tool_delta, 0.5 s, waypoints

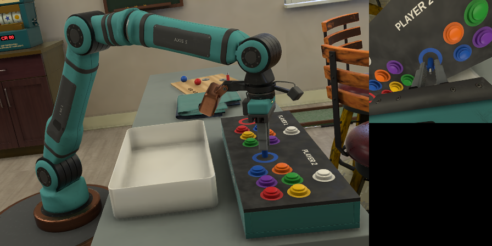R 152 387 923, 0 100 0, -35 0 -94, 20. Base. Camera 1238, -4 32 95, 99 12 0

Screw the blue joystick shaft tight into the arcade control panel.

R500500500500500371500 B500499500
